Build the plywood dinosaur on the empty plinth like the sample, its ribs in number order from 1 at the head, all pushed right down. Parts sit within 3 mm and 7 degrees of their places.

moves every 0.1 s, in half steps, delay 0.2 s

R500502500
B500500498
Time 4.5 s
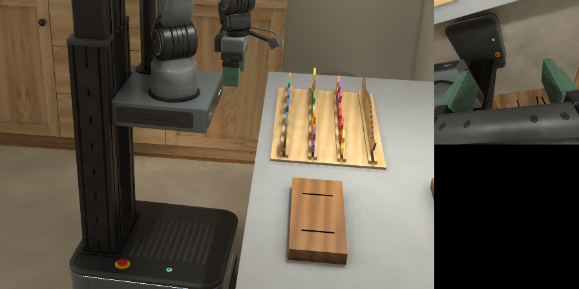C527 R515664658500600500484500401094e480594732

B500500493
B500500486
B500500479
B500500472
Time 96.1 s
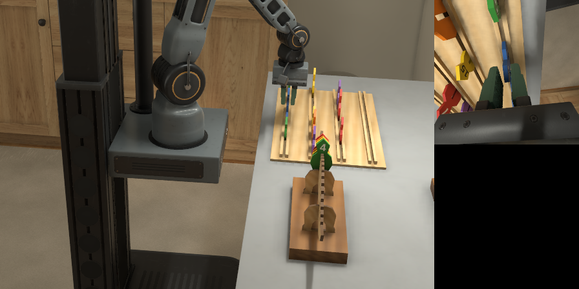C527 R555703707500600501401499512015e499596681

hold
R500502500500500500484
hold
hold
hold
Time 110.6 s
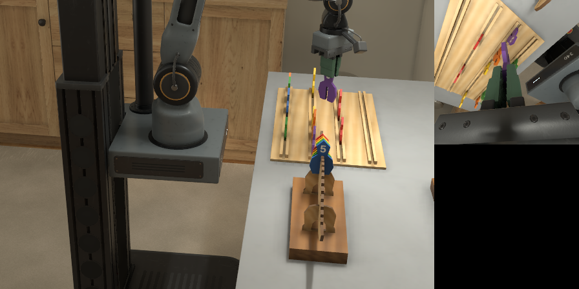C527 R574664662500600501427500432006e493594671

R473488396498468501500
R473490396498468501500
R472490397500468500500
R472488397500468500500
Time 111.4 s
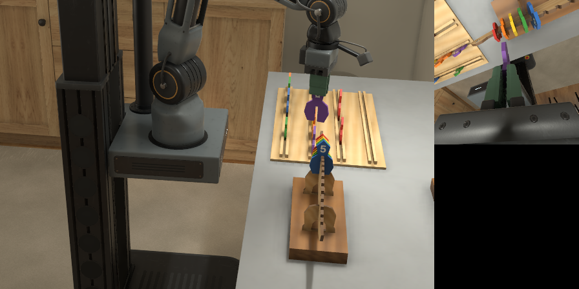C527 R560658616499600500468500405006e493594663

R485506442499478498500
R489510458500486500500
R496510478
R500504493
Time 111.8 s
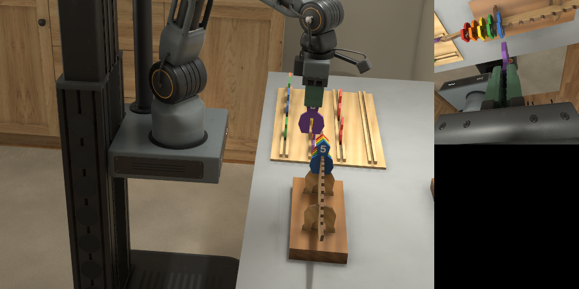C527 R556658601499600500486500401006e495596657

hold
R500502500
R503504500
R514512499
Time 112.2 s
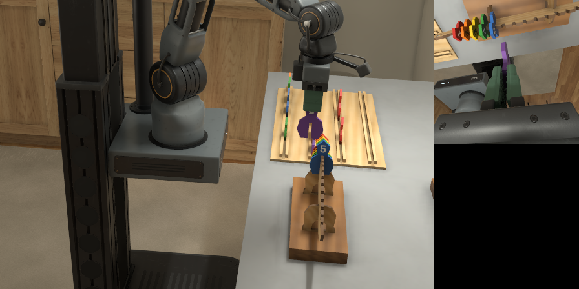C527 R555658599499600500487500401006e496596657

R526522496
R536538496
R536548496
R525548497500500500500
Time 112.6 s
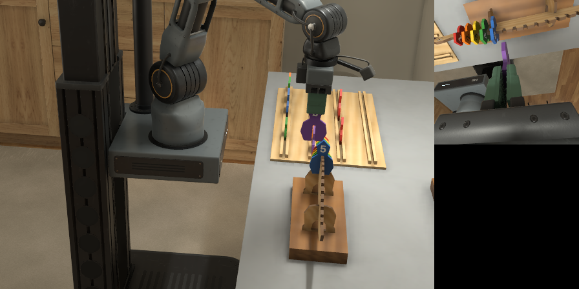C527 R558660598499600500487500401006e498597655

R510544497
R503538500
R500534500
R500534500
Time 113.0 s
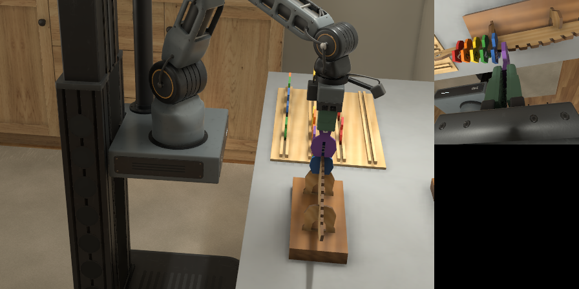C527 R564670598499600500487500401006e503599652

R500534500
R500532500
R500530500
R500528500
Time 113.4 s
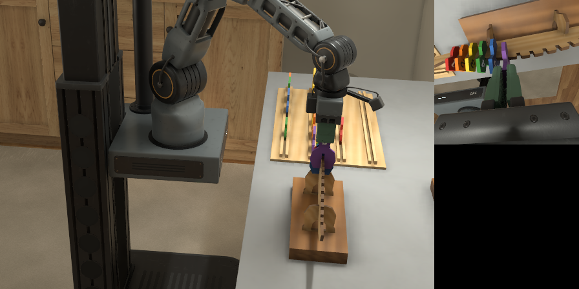C527 R564677598499600500487500401006e505600650

R500524500
hold
hold
hold
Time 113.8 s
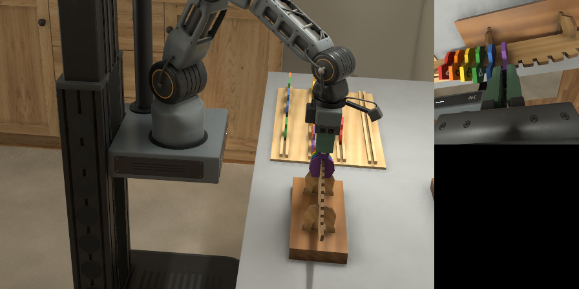C527 R564682598499600500487500401006e506601649

R500506500500500500510
R500506500500500500504
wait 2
R500492500
R500478500
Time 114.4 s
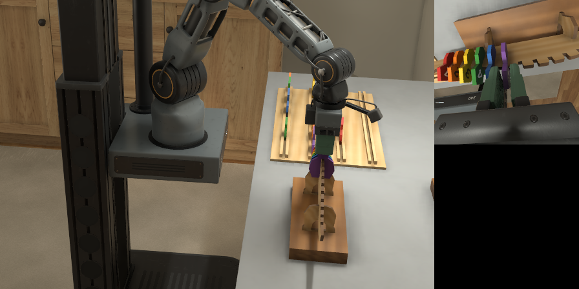C527 R564683598499600500487500401016e506601649

R501462509500502500500
R504452522500508500500
R509462543500516500500
R516490563501526502500
